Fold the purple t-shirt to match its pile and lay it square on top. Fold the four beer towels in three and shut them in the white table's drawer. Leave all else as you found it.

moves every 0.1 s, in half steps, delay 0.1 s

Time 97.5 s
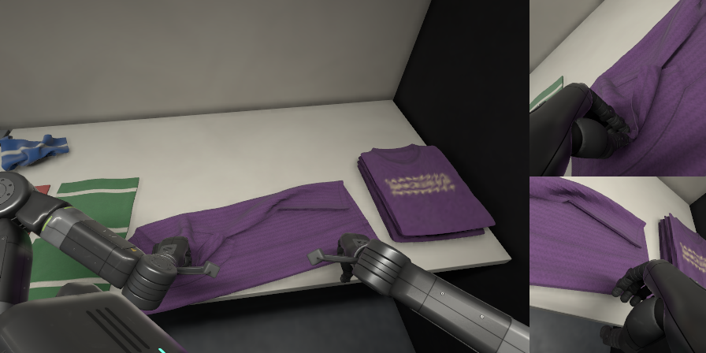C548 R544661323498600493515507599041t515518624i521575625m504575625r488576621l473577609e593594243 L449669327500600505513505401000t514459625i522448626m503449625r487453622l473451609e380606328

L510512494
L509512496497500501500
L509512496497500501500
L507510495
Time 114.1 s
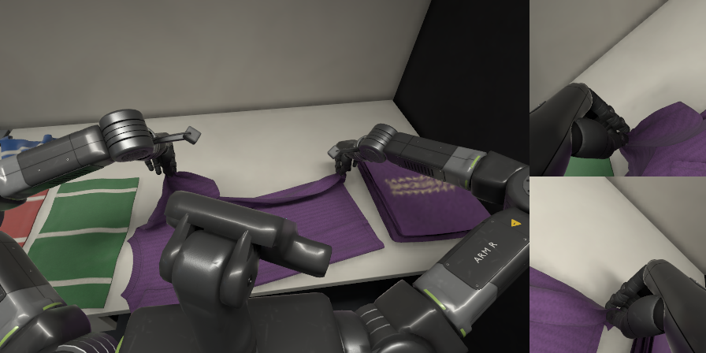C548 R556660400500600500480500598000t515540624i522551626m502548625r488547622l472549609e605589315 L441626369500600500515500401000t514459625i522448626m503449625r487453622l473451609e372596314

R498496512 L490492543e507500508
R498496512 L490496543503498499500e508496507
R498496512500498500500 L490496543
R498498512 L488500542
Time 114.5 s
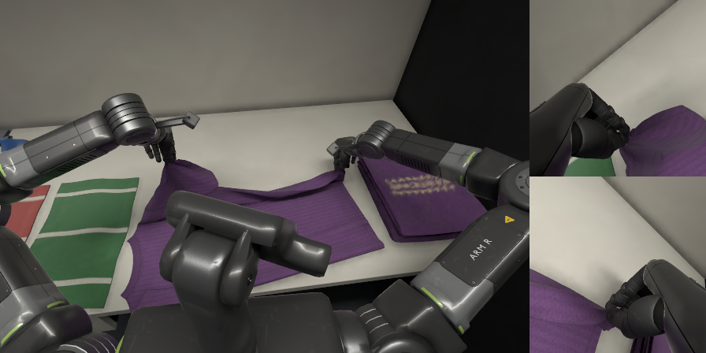C548 R556660404500600500479500598000t515540624i522551626m502548625r488547622l472549609e604589317 L438625379500600500516500401000t514459625i522448626m503449625r487453622l473451609e374596317

R498502512 L490504543
R497502514 L489508544500498500500
R495502513 L489510544
R496502511500498500500 L488514543
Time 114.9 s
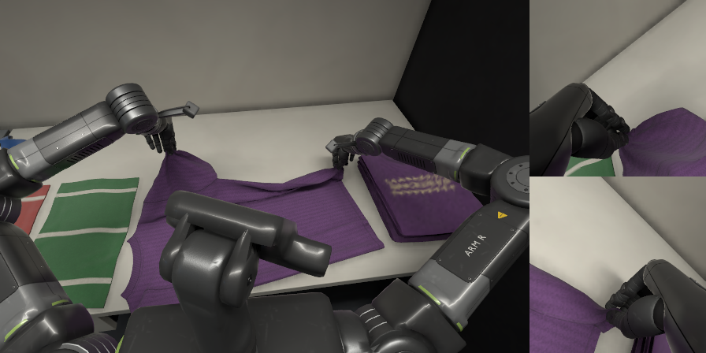C548 R556661407500600500478500598000t515540624i522551626m502548625r488547622l472549609e602589319 L436627388500600500517500401000t514459625i522448626m503449625r487453622l473451609e376597319

R496504511 L488516542
R496506511 L488518542
R496506511 L490520543
R497506510 L491522541
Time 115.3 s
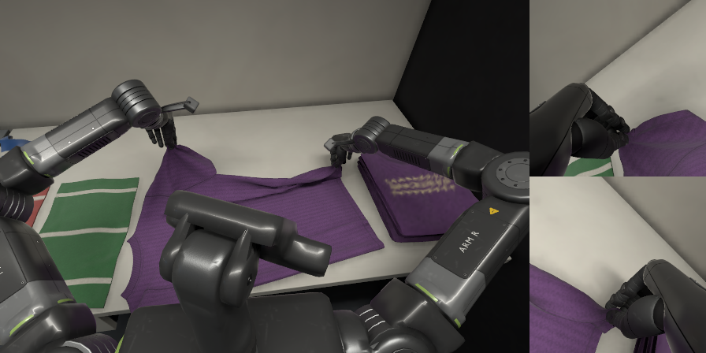C548 R555663410500600500477500597000t515540624i522551626m502548625r488547622l472549609e600590322 L434630398500600500517500401000t514459625i522448626m503449625r487453622l473451609e379600323

R497506510 L489522540e515506515
R497506510 L491522536503498499500
R497506510 L492522535
R498504508 L492524532
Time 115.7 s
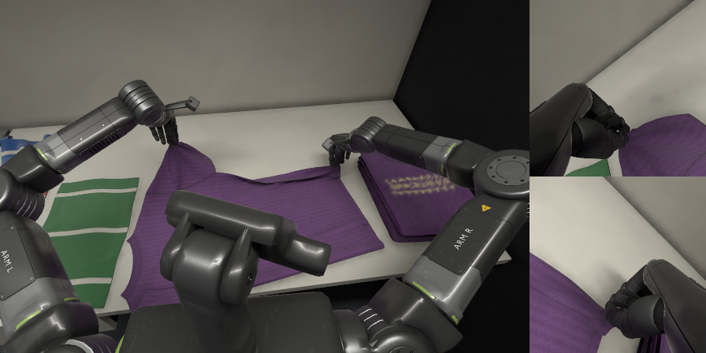C548 R554664412500600500477500597000t515540624i522551626m502548625r488547622l472549609e599590324 L433636406500600500518500402000t514459625i522448626m503449625r487453622l473451609e381602325

R499506506 L492526532500500500500
R499506506 L493528530
R499506506 L493530528
R497506505 L494532527
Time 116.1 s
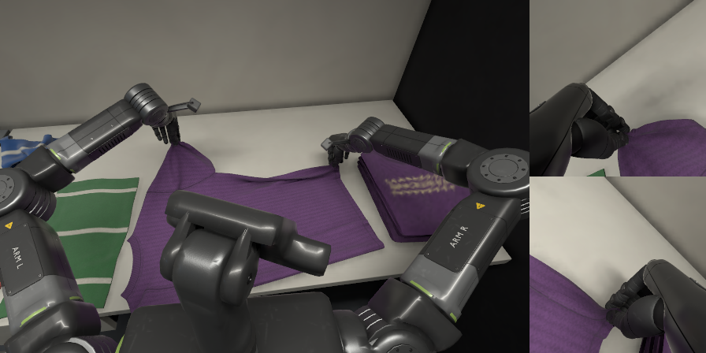C548 R554666414500600500477500597000t515540624i522551626m502548625r488547622l472549609e597591326 L431642413500600500517500402000t514459625i522448626m503449625r487453622l473451609e384605328

R498506504 L494536524
R500508504 L494538524
R500508504 L494540524
R500508504 L496540523
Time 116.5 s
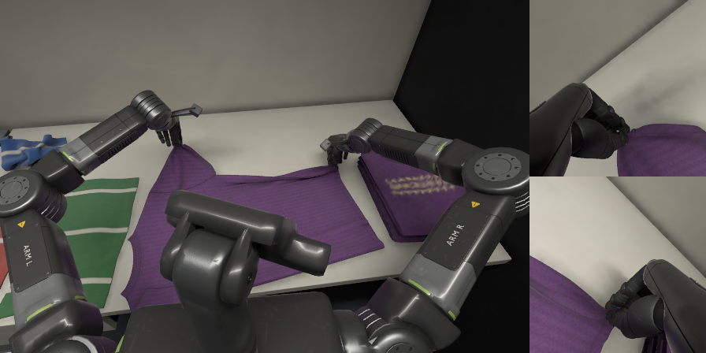C548 R554668415500600500477500597000t515540624i522551626m502548625r488547622l472549609e596592327 L430650419500600500517500402000t514459625i522448626m503449625r487453622l473451609e386609331

R500506504 L495540522
R500506504 L495540522e515516510
R498506504 L495540522
R500506504 L496538523
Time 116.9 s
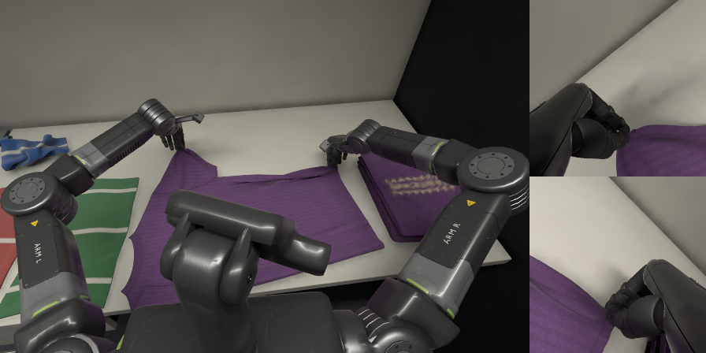C548 R554670417500600500478500597000t515540624i522551626m502548625r488547622l472549609e596593329 L429659424500600500517500402000t514459625i522448626m503449625r487453622l473451609e388613333

R500506504 L496540523
R502506505 L498540524
R504504505500502500500 L501542523
R508504507 L502532526
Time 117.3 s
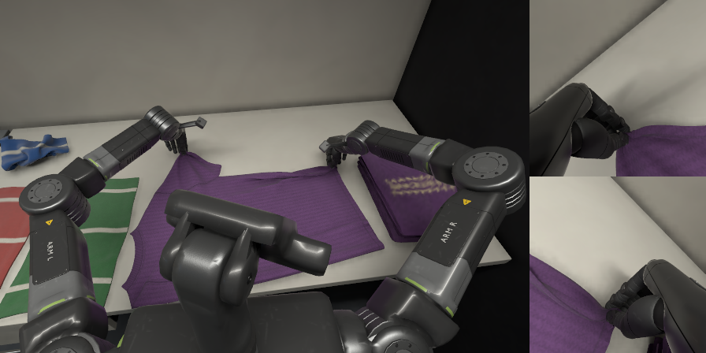C548 R555672418500600500478500597000t515540624i522551626m502548625r488547622l472549609e595594330 L429668430500600500517500402000t514459625i522448626m503449625r487453622l473451609e392618336

R509502509500504500500 L502522529
R509502509500504500500 L502512529
R509500509500504500500 L502508529500502500500
R508500507500504500500 L503502524
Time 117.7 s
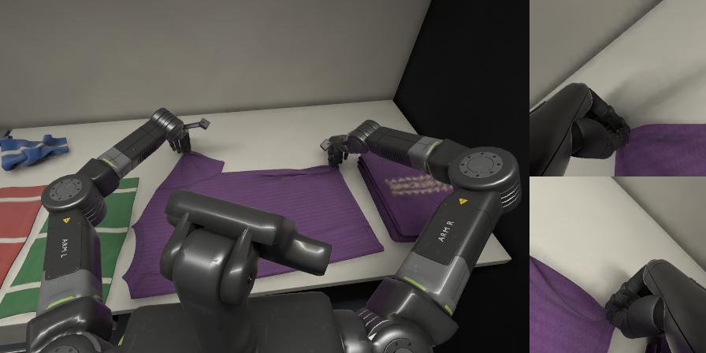C548 R557673421500600500480500598000t515540624i522551626m502548625r488547622l472549609e594595331 L429673436500600500517500401000t514459625i522448626m503449625r487453622l473451609e399621339

R504500505 L502500517
R502498501503502499500 L500498509
hold
hold
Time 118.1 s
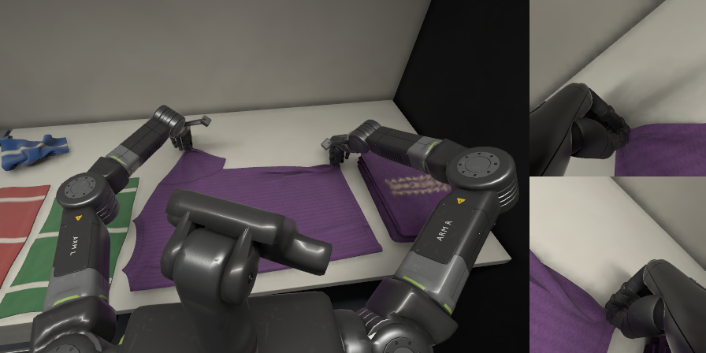C548 R558674422500600500482500598000t515540624i522551626m502548625r488547622l472549609e594596332 L430673440500600500516500401000t514459625i522448626m503449625r487453622l473451609e404623341

hold
L497498496
hold
hold
R499496497 L500488496502502501500
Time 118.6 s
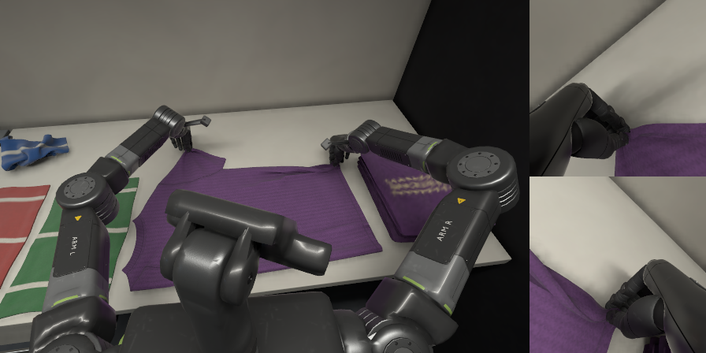C548 R558674422500600501482499598000t515540624i522551626m502548625r488547622l472549609e594596331 L430673439500600500517500401000t514459625i522448626m503449625r487453622l473451609e404623341

R499494497 L498480495
R500490496 L498468492
R500488496 L500460488e495478497
R503488495 L501450485500502500500e489472494
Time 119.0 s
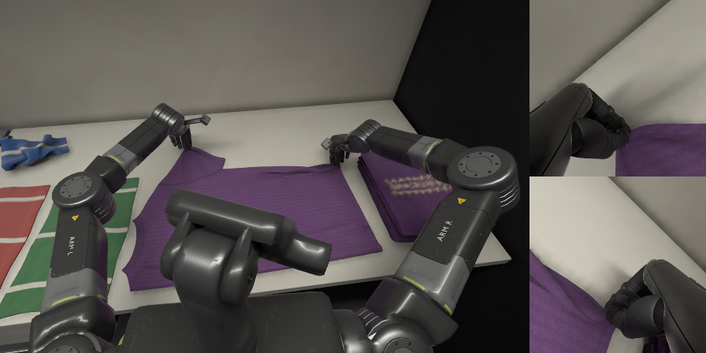C548 R558673422500600501482499598000t515540624i522551626m502548625r488547622l472549609e594595331 L429670439500600500516500401000t514459625i522448626m503449625r487453622l473451609e403621341

R503488495 L502446480e488472493
R501488494 L501444478500502500500e484474491
R498484495502500501500 L500442475e484474491
R499488493 L502446471e483476489
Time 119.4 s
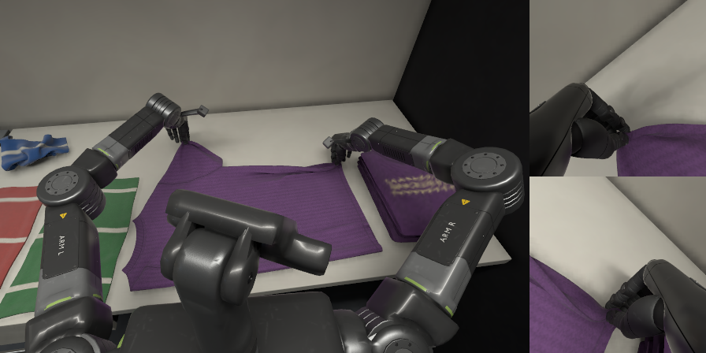C548 R559671421500600501482499598000t515540624i522551626m502548625r488547622l472549609e595595330 L430659436499600501515501401000t514459625i522448626m503449625r487453622l473451609e399615339

R501488494 L500448470e483474489
R501490494 L502448467
R501490494502500501500 L501450464
R501490494 L503448461t505464481
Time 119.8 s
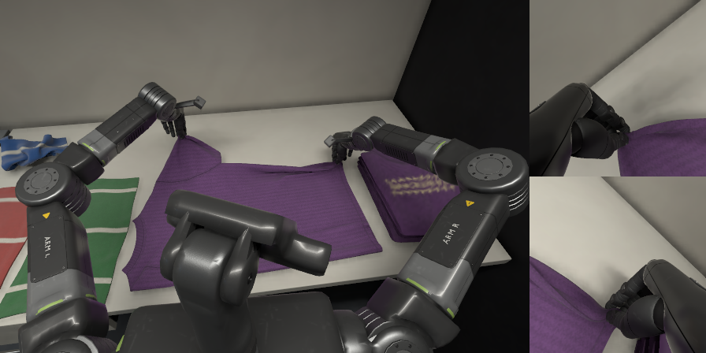C548 R559669420500600501482499598000t515540624i522551626m502548625r488547622l472549609e596594329 L430649430499600501514501401000t514459625i522448626m503449625r487453622l473451609e395609336

R502490492 L504452456
R500492491503500499500 L504456455
R499492493 L504460455
R499492493 L504464455
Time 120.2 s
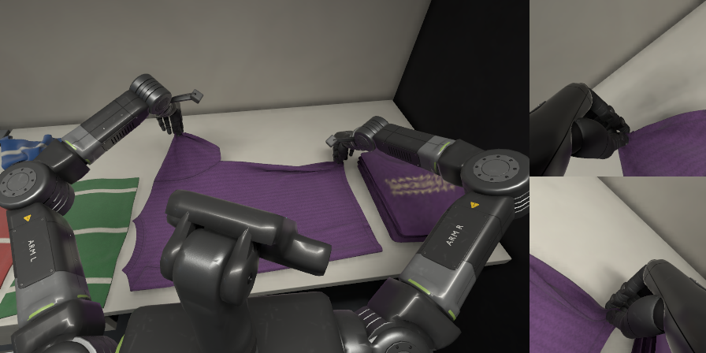C548 R559668419499600503482497598000t515540624i522551626m502548625r488547622l472549609e597593327 L432639421499600501514501401000t514459625i522448626m503449625r487453622l473451609e390605332

R499492493 L504468452
R502494492 L503470449498502499500e478482479
R502494492502500501500 L504472447
R500492491 L505474446
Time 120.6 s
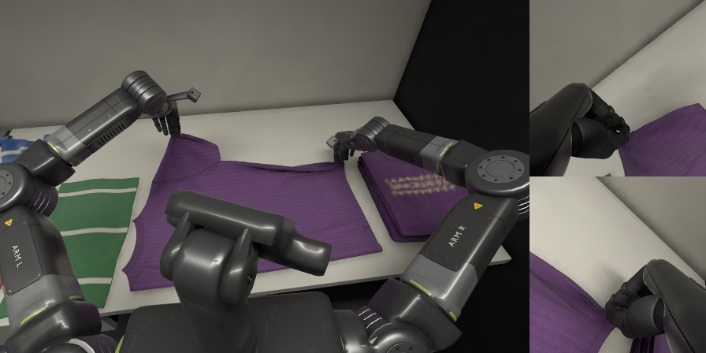C548 R560667418499600503482497598000t515540624i522551626m502548625r488547622l472549609e598593326 L433633412500600501514501401000t514459625i522448626m503449625r487453622l473451609e385601328

R500494491 L506478444500502500500
R500494491 L505480450
R500496491503500499500 L504484456
L503490465
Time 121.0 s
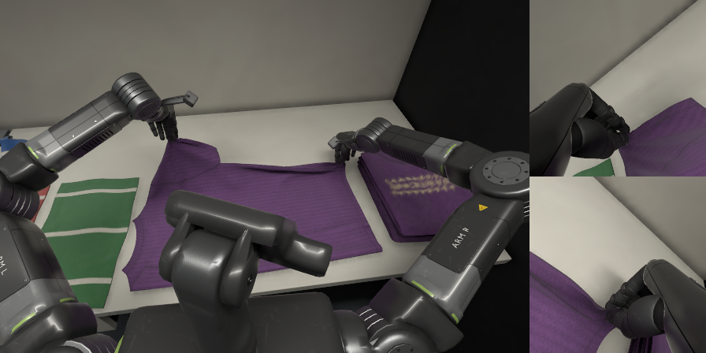C548 R560666417499600504482496598000t515540624i522551626m502548625r488547622l472549609e599592325 L434628401500600501513501401000t514459625i522448626m503449625r487453622l473451609e380599324

R500496496 L501494473
L499496486
hold
hold
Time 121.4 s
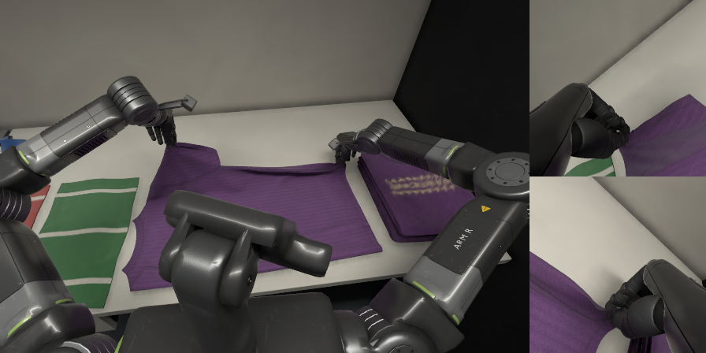C548 R560666416499600505482495598000t515540624i522551626m502548625r488547622l472549609e599592324 L435627396500600501513501401000t514459625i522448626m503449625r487453622l473451609e378599322

hold
B493500500
B479499500
B466498500
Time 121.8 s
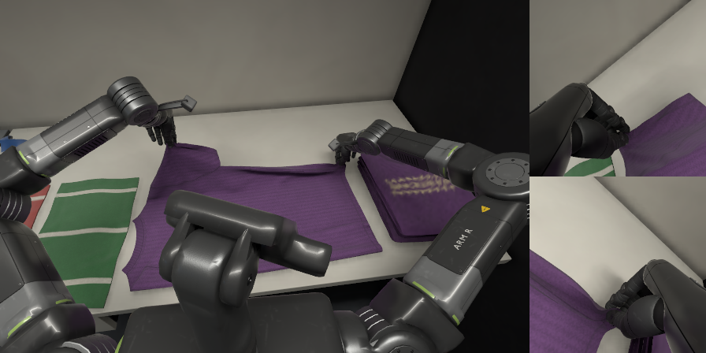C548 R560667415499600504482496598000t515540624i522551626m502548625r488547622l472549609e600592323 L435628395500600500513500401000t514459625i522448626m503449625r487453622l473451609e378599321

L501488485 B463498500
B470499500
B485499500
hold
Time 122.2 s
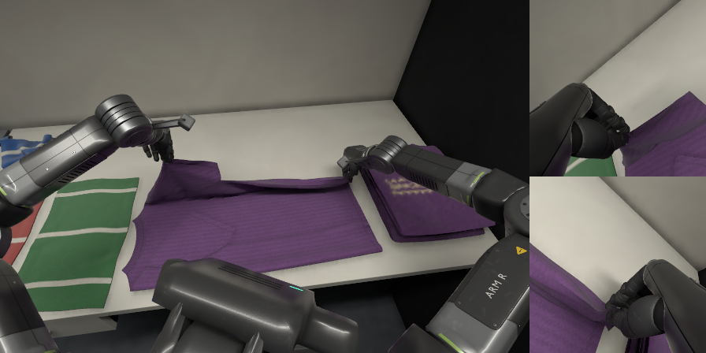C548 R563664398499600506482494598000t515540624i522551626m502548625r488547622l472549609e602592308 L437625377500600502513502401000t514459625i522448626m503449625r487453622l473451609e380599306

hold
hold
hold
hold
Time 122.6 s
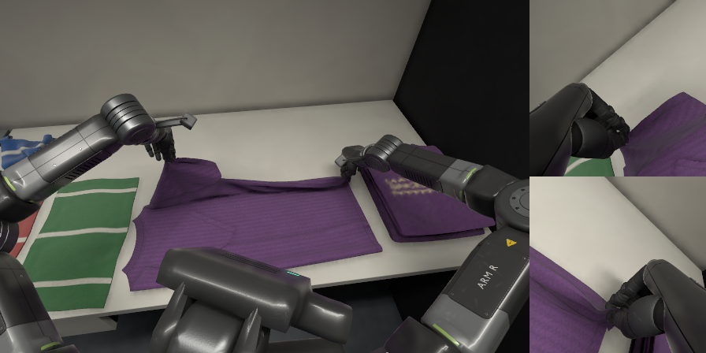C548 R562667401499600504482496598000t515540624i522551626m502548625r488547622l472549609e601592309 L437628381500600500513500401000t514459625i522448626m503449625r487453622l473451609e381599306

hold
hold
hold
hold
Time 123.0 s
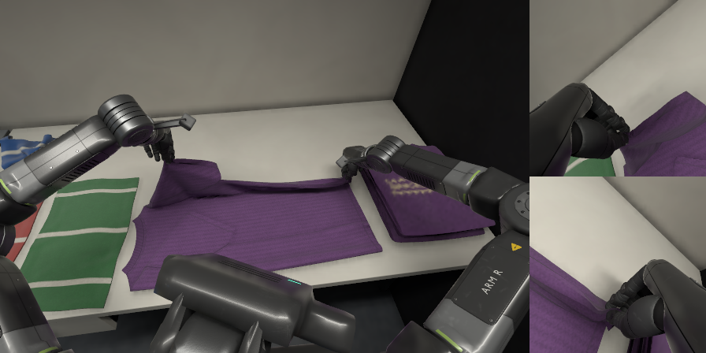C548 R562666400499600505482495598000t515540624i522551626m502548625r488547622l472549609e602592308 L437627380500600501513501401000t514459625i522448626m503449625r487453622l473451609e380599306

hold
hold
R500498496 L499500490
R500500496 L500502484
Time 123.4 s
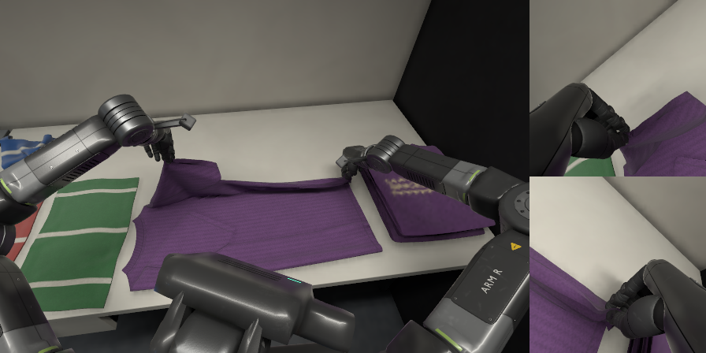C548 R562666400499600505482495598000t515540624i522551626m502548625r488547622l472549609e602592308 L437627380500600501513501401000t514459625i522448626m503449625r487453622l473451609e380599306

R501500494 L503504474
R499498493502500501500 L502506467
R500498491 L503510458
R501500489503500499500 L505512453
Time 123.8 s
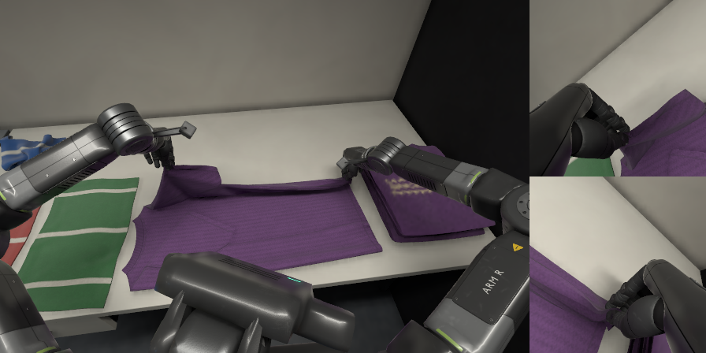C548 R563666399499600505482494598000t515540624i522551626m502547625r488547622l472549609e602592307 L438629374500600501513501401000t514459625i522448626m503449625r487453622l473451609e378599304

R501502489503500499500 L506516451498500499500
R501502489 L505518453
R502500492 L504522455
R502500492 L503522458
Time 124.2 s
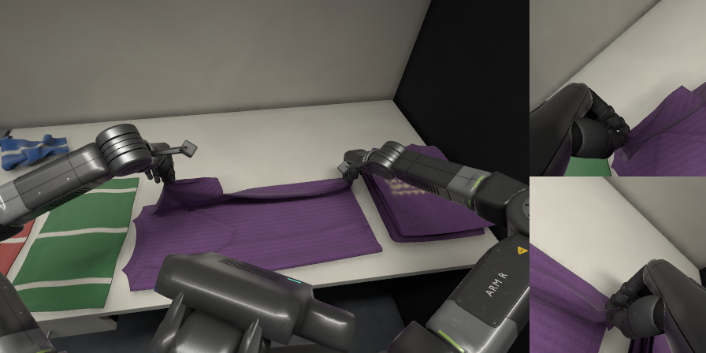C548 R563667398499600507482493598000t515540624i522551626m502547625r488547622l472549609e603592306 L439632365500600501513501401000t514459625i522448626m503449625r487453622l473451609e375601301

R500502491 L503524458e485502485
R499502493 L503524458
R499502493 L504528459
R501502494 L503532461
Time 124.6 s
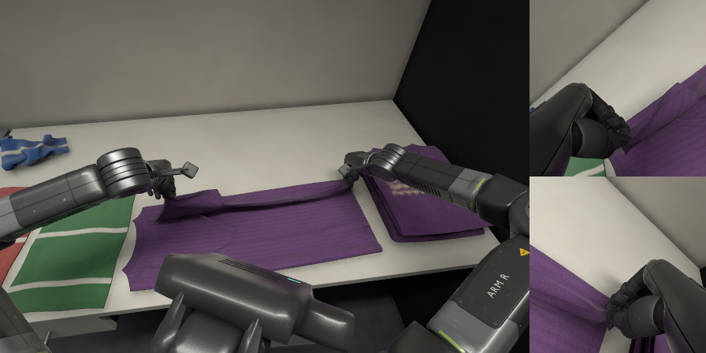C548 R563668396499600507482493598000t515540624i522551626m502547625r488547622l472549609e604592305 L440638356500600501513501401000t514459625i522448626m503449625r487453622l473451609e372602298

R501504494 L502536462
R501504494 L503536465
R499504493 L502538467
R499502493 L502540467
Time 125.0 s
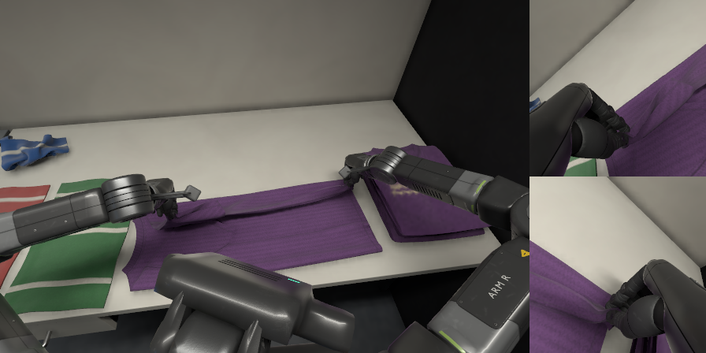C548 R564669395499600507482493598000t515540624i522551626m502547625r488547622l472549609e605593305 L441646349500600500513500401000t514459625i522448626m503449625r487453622l473451609e370605297

R498504495 L504540468
R500504496 L502540471
R501506494 L501542473
R501504494 L502542476
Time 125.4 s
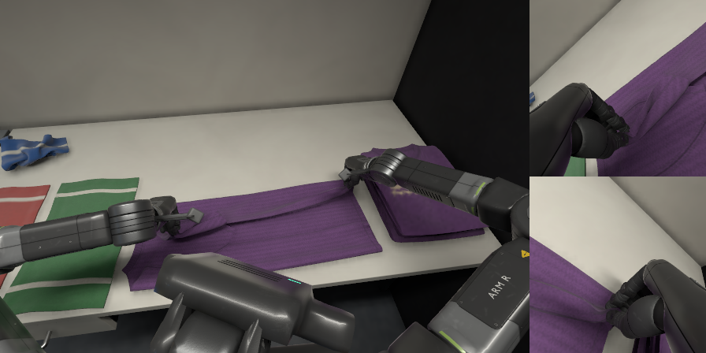C548 R564670395499600507482493598000t515540624i522551626m502547625r488547622l472549609e605593305 L442655343500600500513500401000t514459625i522448626m503449625r487453622l473451609e368609296

R501506494 L503542479e496516500
R500506496502500501500 L502544480e496516500
R500506496 L501540482e497518501
R500504496 L501532487e499516502
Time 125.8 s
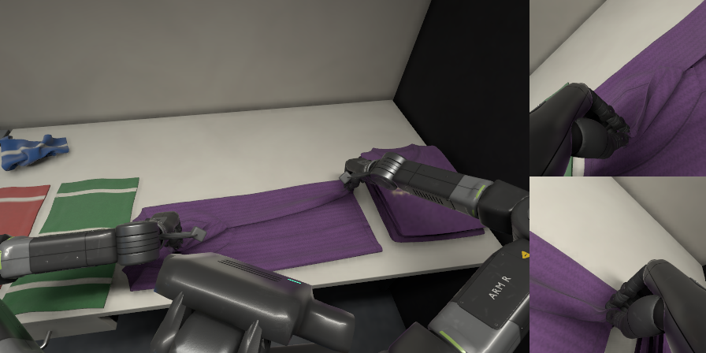C548 R564672394499600507482493598000t515540624i522551626m502547625r488547622l472549609e606594304 L442664339500600500513500401000t514459625i522448626m503449625r487453622l473451609e368613296

R500502496 L500524491
R499500497 L499516493
R499500497 L500508496
hold
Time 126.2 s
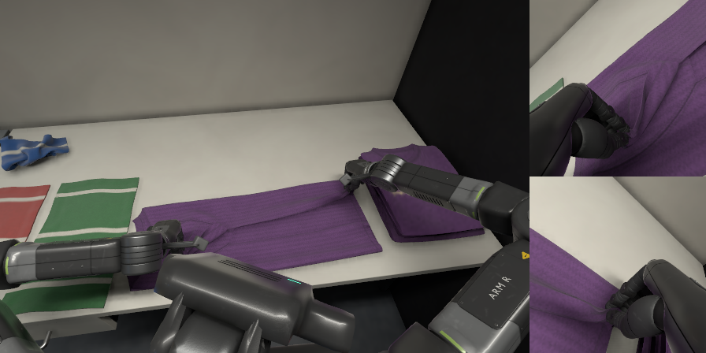C548 R564673393499600507482493598000t515540624i522551626m502547625r488547622l472549609e606594304 L443669337500600500513500401000t514459625i522448626m503449625r487453622l473451609e368616296

hold
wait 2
L501502498
R498500499 L504506497
R498502499498500499500 L506510497
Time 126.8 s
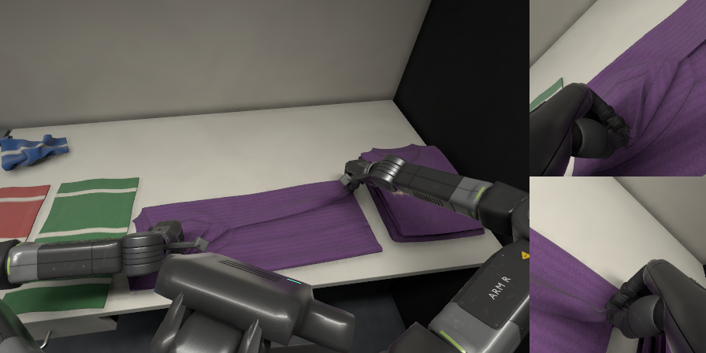C548 R564673393499600507482493598000t515540624i522551626m502547625r488547622l472549609e606594304 L443670338500600500513500401000t514459625i522448626m503449625r487453622l473451609e368616297

R499504497 L509512496502500501500
R501504498498502499500 L511512497
R501504498498502499500 L511512497
R498502499 L509510496
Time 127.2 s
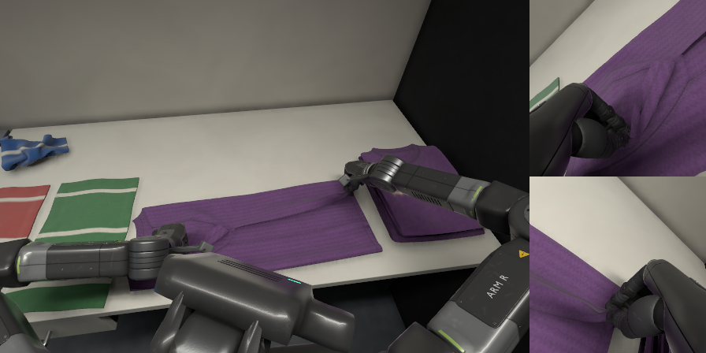C548 R564675393499600506483494598000t515540624i522551626m502547625r488547622l472549609e605594305 L445672337500600501513501401000t514459625i522448626m503449625r487453622l473451609e370618299

R498502499 L505508496503500499500
L502504496
hold
R499496497
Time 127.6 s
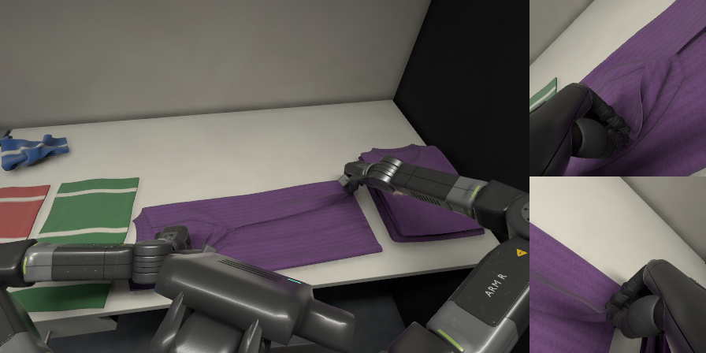C548 R564675394499600505483495598000t515540624i522551626m502547625r488547622l472549609e605595306 L446674337500600502513502401000t514459625i522448626m503449625r487453622l473451609e371619300

hold
hold
Rt504533483i497479490m503491495r499501500l500501500 L499498497497500501500t505466482i497522490m502509495r500499500l499499500
R500496496t502518491i498494497m502500498r499508501l497508501 Lt503481491i499508497m501500498r500492501l498492501
R501496494t500494499i499512500m500513500r499517501l499521501 L499496497496500500500t501505499i499491500m501485501r500484501l497482501
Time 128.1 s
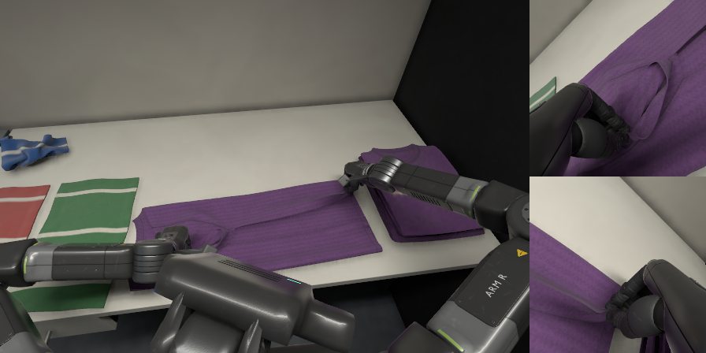C548 R564675393499600505483495598000t515540624i522551626m504548626r487548622l472549609e605595305 L446674337500600501513501401000t514459625i522448626m503449626r487452622l472450609e371619300

R499496493502500501500t500479500i500523499m500523500r499525500l500523500 L500496496t501519500i499482500m501481500r499477500l499478500
R500498491t500475501i500522499m500521500r500520500 L501496494494500499500t501523500i499479498m501484499r501483499l501486499
R499498490504500500500t500482501m501514500r501511499l501508499 L500498491492500498500m500489499r501489499l501493499
R501496489504498500500t500494500i500505500m500507500r501505499l501506499 L499498493492500498500t500507500i500494499m500495500l502495499
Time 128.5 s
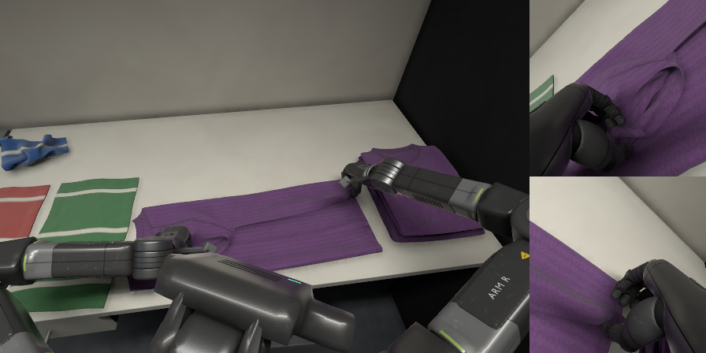C548 R565675392499600506483494598036t515521624i521573625m504570625r487573622l471573610e606595304 L446674336500600497512497401031t515476624i521430625m504431625r487430622l471429610e371619301

R501496489504498502500 L499496493492500498500t500501500r500498500
R500496491504500502500 L501496494494500499500i500501501
R499496493 L501498494494500499500
R499496493 L500498496496500500500
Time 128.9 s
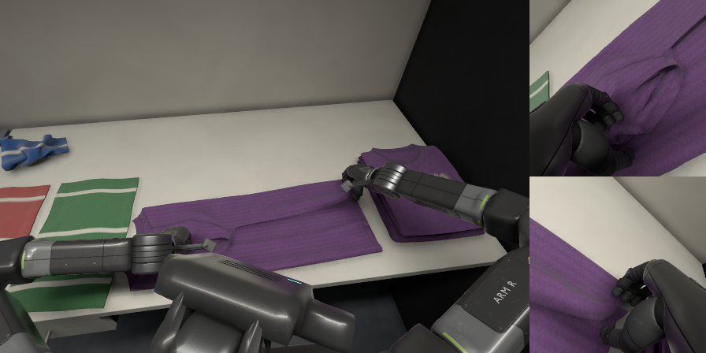C548 R565675391498600509482490598042t515518624i521575625m504575625r487576621l472578609e608596302 L447674335501600492512491401038t515480624i521427625m504427625r488427622l473425609e371618300

L499498497496500500500
hold
hold
L499498497
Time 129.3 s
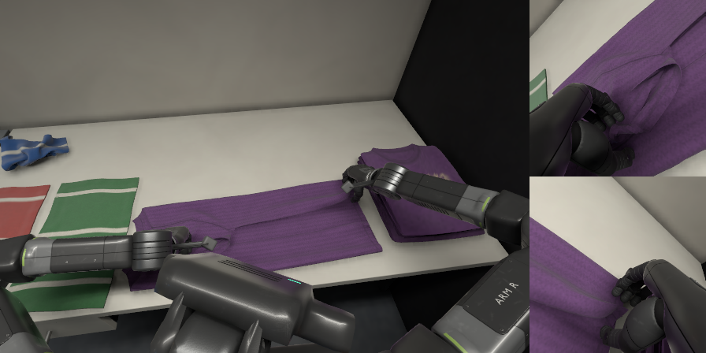C548 R565675390498600509482490598042t515518624i521575625m504575625r487576621l472578609e609596301 L447674334501599489512489401037t515479624i521427626m504427625r488427622l473425609e371618300

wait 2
R499498497498500499500
R498496499496500498500 L499496497
R498496499494500499500 L498496495
R496496498492500498500
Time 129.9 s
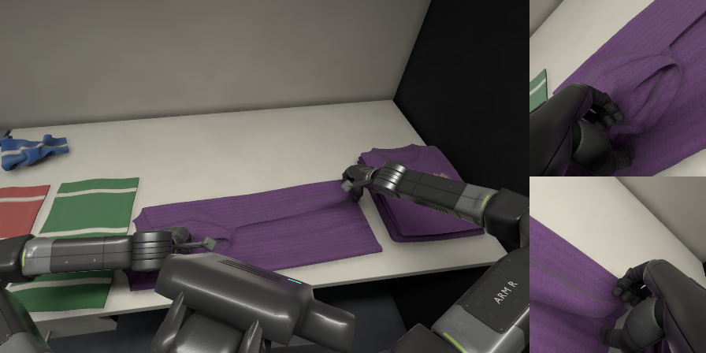C548 R565675390499600508482492598042t515518624i521575625m504575625r487576621l472578609e608595302 L447673334501599489512489401037t515479624i521427626m504427625r488427622l473425609e371618300

R497498496492500498500 L498498495
R497498496492500498500 L501498494498500499500
R498498495492500498500 L501496494
R498496495492500498500 L499496493
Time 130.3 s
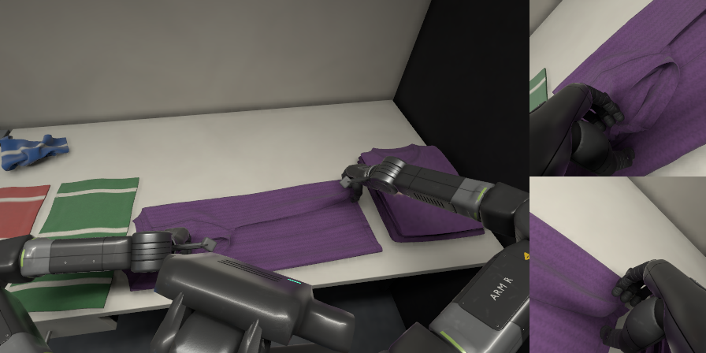C548 R565675390500600501482499598042t515518624i521575625m504575625r487576621l472578609e606594303 L447673333502599488512488401037t515479624i521427626m504427625r488427622l473425609e371618300

R499496493492500498500 L499496493497500501500
R499496493492500498500 L499498493
R499498493494500499500 L500498491
R499498493494500499500 L500498491498502499500
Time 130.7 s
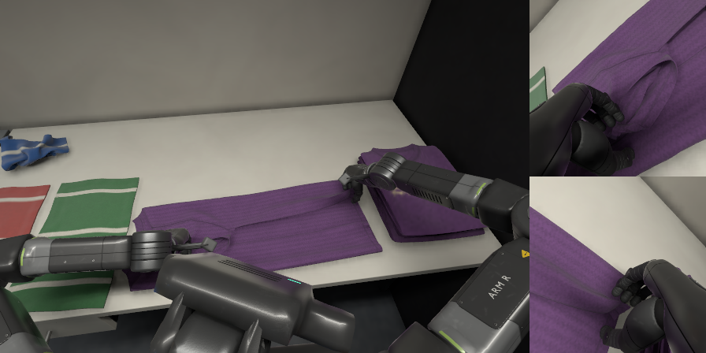C548 R565675388501600496482504598042t515518624i521575625m504575625r487576621l472578609e605593304 L447673332501599487512487402037t515479624i521427626m504427625r488427622l473425609e371617301

R499498490496500500500 L500496491
R499496490496500500500 L500496491498500499500
R501498489 L500498491496500500500e500492500
R501498489498500499500 L500498491
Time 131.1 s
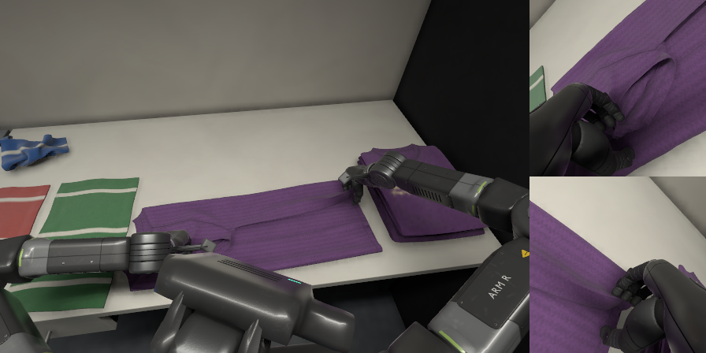C548 R565675387502600492482508598042t515518624i521575625m504575625r487576621l472578609e605592304 L447673330502599485512485402037t515479624i521427626m504427625r488427622l473425609e371617300

R501498487498500499500 L501498489496500500500
R500498484496500498500 L500496488
R501496485 L500496488496500498500
R502496483497500501500 L501498487496500500500
